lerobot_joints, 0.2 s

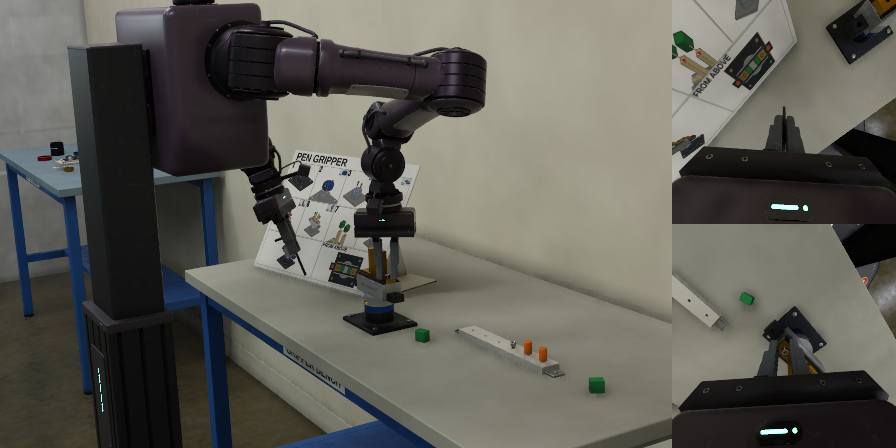R joints 82 26 -107 108 -72 -14 119, 372 -66 113, 0 0 -100, -79 61 0, 16. L joints 79 84 -120 133 -36 -25 -100, 321 235 110, 25 -23 -94, -65 -76 1, 5. Torso joints 830. Base. Camera -551 -1636 621, 45 86 -22, 88 -47 -5
{"right_j1.pos": 81.6, "right_j2.pos": 25.7, "right_j3.pos": -107.1, "right_j4.pos": 108.0, "right_j5.pos": -72.5, "right_j6.pos": -13.8, "right_j7.pos": 118.7, "right_grip.pos": 14, "left_j1.pos": 79.0, "left_j2.pos": 84.3, "left_j3.pos": -120.2, "left_j4.pos": 132.8, "left_j5.pos": -35.6, "left_j6.pos": -25.3, "left_j7.pos": -100.0, "left_grip.pos": 4, "t1.pos": 829.9, "forward.pos": 0.0, "left.pos": 0.0, "turn_left.pos": 0.0}

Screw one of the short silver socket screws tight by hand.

{"right_j1.pos": 82.6, "right_j2.pos": 25.2, "right_j3.pos": -108.0, "right_j4.pos": 107.8, "right_j5.pos": -71.8, "right_j6.pos": -13.0, "right_j7.pos": 112.0, "right_grip.pos": 22, "left_j1.pos": 79.1, "left_j2.pos": 84.4, "left_j3.pos": -120.2, "left_j4.pos": 132.8, "left_j5.pos": -35.7, "left_j6.pos": -25.2, "left_j7.pos": -100.1, "left_grip.pos": 0, "t1.pos": 829.6, "forward.pos": 0.0, "left.pos": -0.1, "turn_left.pos": 0.0}
